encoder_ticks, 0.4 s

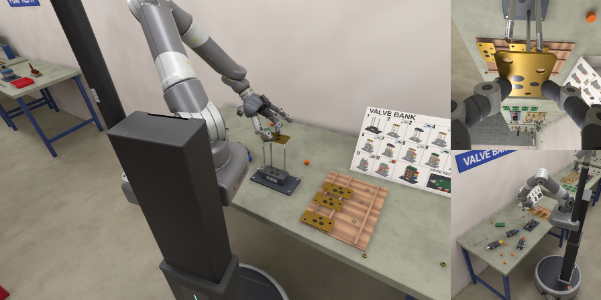R joints -55 40 -51 128 -18 44 15, 433 -90 258, -12 -59 -80, 98 -21 1, 34, tips 0 -29 176, 30 94 177, 0 28 179, -30 94 176. Torso joints 937. Base. Camera -457 -360 860, 71 40 -59, 41 -90 -12
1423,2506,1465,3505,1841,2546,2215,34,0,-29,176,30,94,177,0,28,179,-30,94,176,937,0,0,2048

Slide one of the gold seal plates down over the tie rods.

1426,2513,1475,3503,1849,2547,2217,19,0,-15,172,30,94,177,0,7,172,-30,94,176,937,0,0,2048
